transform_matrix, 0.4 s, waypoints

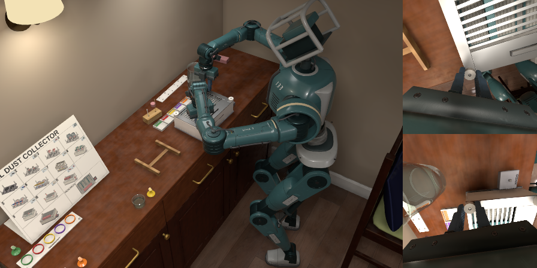R 463 -220 91, 0 0 -100, -94 35 0, 24. L 445 57 91, 0 0 -100, -85 -53 0, 23. Base. Camera 169 1394 1359, 15 -70 -70, -99 -17 -4
right matrix: -0.348 -0.937 -0.002 0.463 -0.937 0.348 0.001 -0.220 -0.001 0.002 -1.000 0.091; gripper: 0.024
left matrix: 0.526 -0.850 0.000 0.445 -0.850 -0.526 -0.001 0.057 0.001 0.001 -1.000 0.091; gripper: 0.023
base: 0.000 0.000 0.000

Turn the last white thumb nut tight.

right matrix: -0.947 -0.320 0.006 0.463 -0.320 0.947 0.000 -0.220 -0.006 -0.002 -1.000 0.091; gripper: 0.000
left matrix: -0.330 -0.944 -0.002 0.444 -0.944 0.330 -0.001 0.058 0.002 0.002 -1.000 0.091; gripper: 0.000
